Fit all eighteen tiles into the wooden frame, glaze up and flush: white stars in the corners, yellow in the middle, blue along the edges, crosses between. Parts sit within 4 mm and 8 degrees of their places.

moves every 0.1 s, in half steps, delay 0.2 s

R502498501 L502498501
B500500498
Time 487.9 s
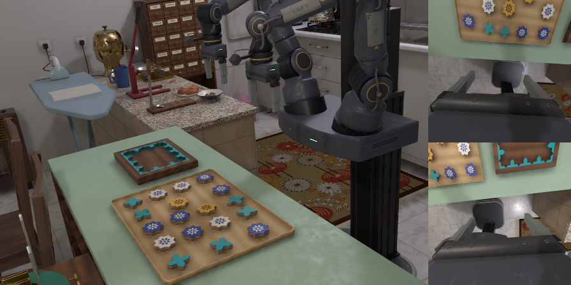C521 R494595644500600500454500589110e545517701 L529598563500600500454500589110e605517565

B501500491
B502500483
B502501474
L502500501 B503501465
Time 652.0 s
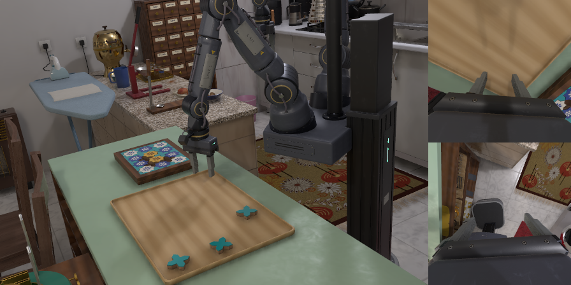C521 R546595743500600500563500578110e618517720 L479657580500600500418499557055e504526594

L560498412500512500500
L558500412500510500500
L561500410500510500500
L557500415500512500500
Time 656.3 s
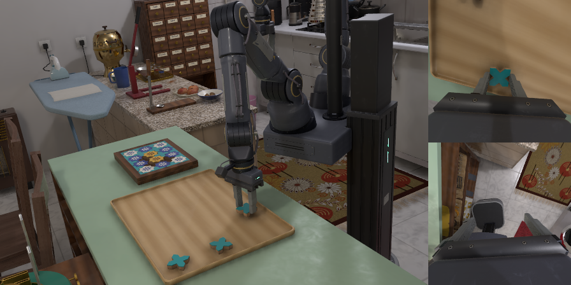C521 R546595743500600500563500578110e618517720 L509664534500600500431500573043e511535567

L444482568500490500500
L434492581500488500500
L433496583500488500500
L431498582500488500500
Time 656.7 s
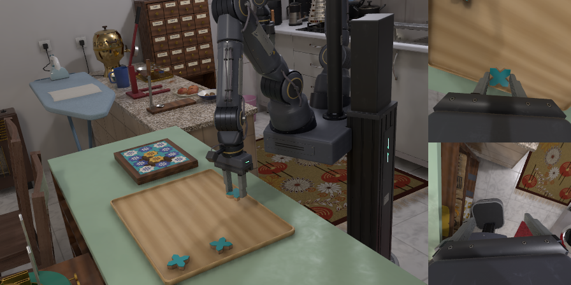C521 R546595743500600500563500578110e618517720 L501656544500600500427500568043e512528577

L431500584502490501500
L431500584502490501500
L430498586502488501500
L433498583500488500500
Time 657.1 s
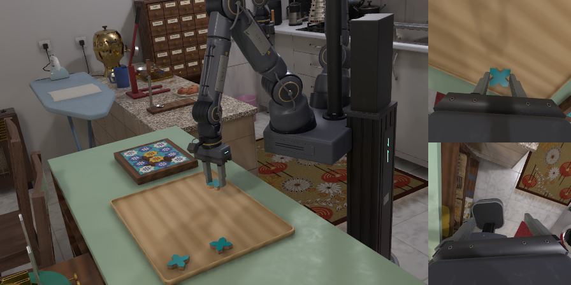C521 R546595743500600500563500578110e618517720 L486656562500600500422500562043e508526586

L431498584499488502500
L431498584499488502500
L433498583502488501500
L433500585502488501500
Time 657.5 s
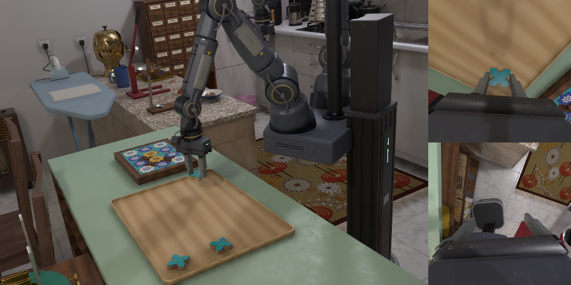C521 R546595743500600500563500578110e618517720 L470656580500600500416501555043e502527596

L433500583502488501500
L431498582499488502500
L431498582499488502500
L432498580502490501500
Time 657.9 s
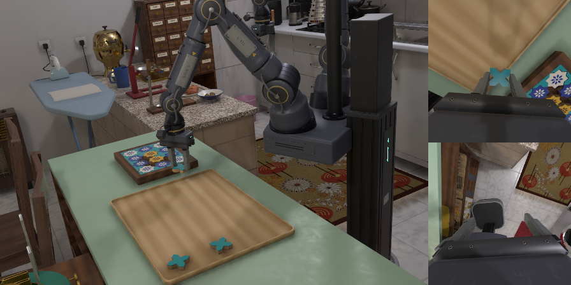C521 R546595743500600500563500578110e618517720 L455656599500600500412500547043e495530608

L434498581502490501500
L433498583502488501500
L431498584500488500500
L432500580499488502500
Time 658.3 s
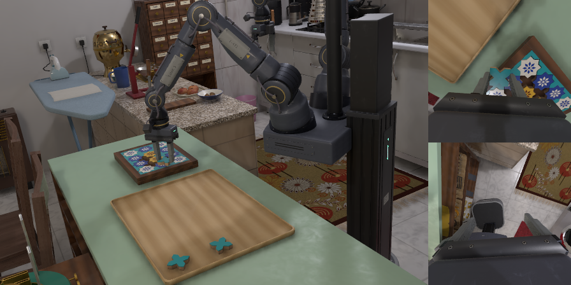C521 R546595743500600500563500578110e618517720 L440656617500600500408500539043e489536621

L438500576499490502500
L449502561502492501500
L458506550502494501500
L470510535
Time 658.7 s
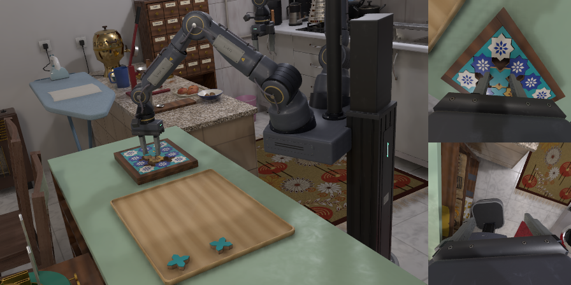C521 R546595743500600500563500578110e618517720 L425656635500600499405501531043e484545633

L485512520
L494508508
hold
hold
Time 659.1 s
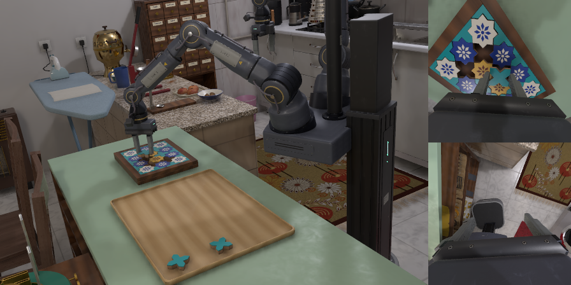C521 R546595743500600500563500578110e618517720 L419659643500600500404500528043e481552638

hold
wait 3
L500506500500498500500
L500514500
L501518498
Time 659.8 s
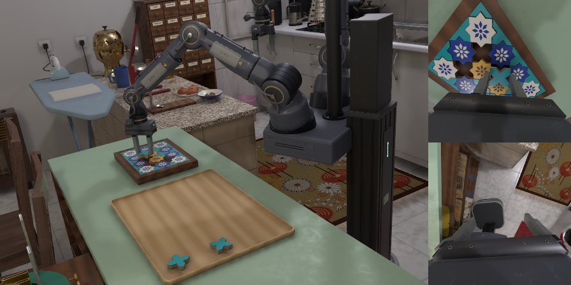C521 R546595743500600500563500578110e618517720 L418659643500600500404500529043e480553638

L503516499
L503512499
L503508499500500500510
L501502498500500500508
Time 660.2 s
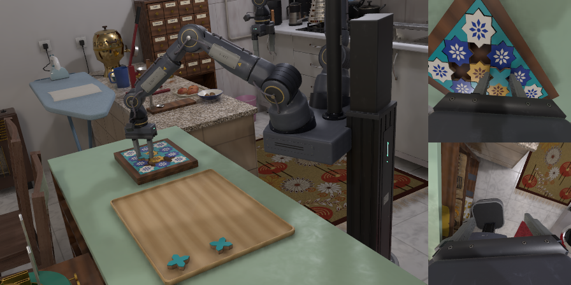C521 R546595743500600500563500578110e618517720 L418663643500600500404500528043e479555638

hold
hold
hold
L502498501
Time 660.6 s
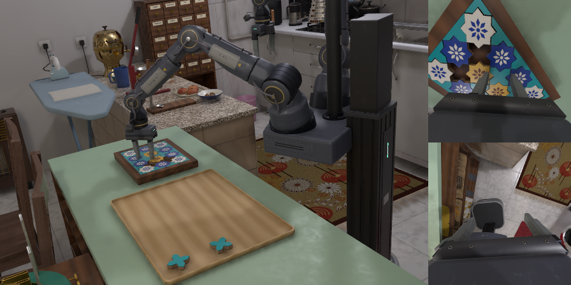C521 R546595743500600500563500578110e618517720 L418664643500600500404500528053e479556638

hold
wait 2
L503482497
L506468492499500502503
L516468472499502502500
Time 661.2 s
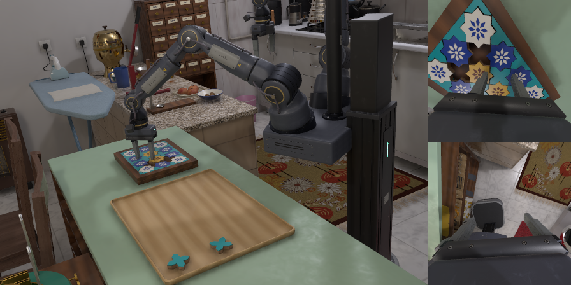C521 R546595743500600500563500578110e618517720 L418664643500600500404500528051e479556638

L528476449500506500500
L537486427501510498500
L541494415501512498500
L547498407500514500500
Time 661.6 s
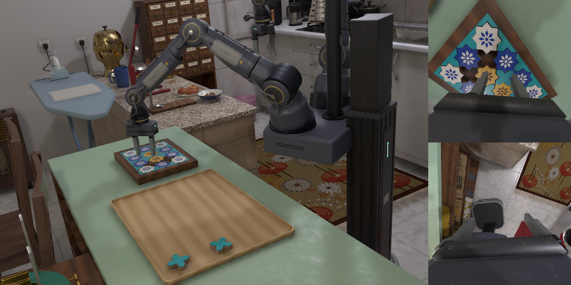C521 R546595743500600500563500578110e618517720 L421658637500600500404500530051e482549635

L547498407500514500500
L548498405500512500500
L549498403500512500500
L547498407500514500500
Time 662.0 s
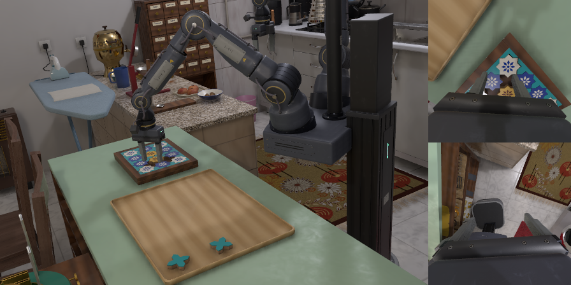C521 R546595743500600500563500578110e618517720 L430658618500600500408500539054e484542623

L548498405498514499500
L549498408498512499500
L549498408500512500500
L550498406500514500500
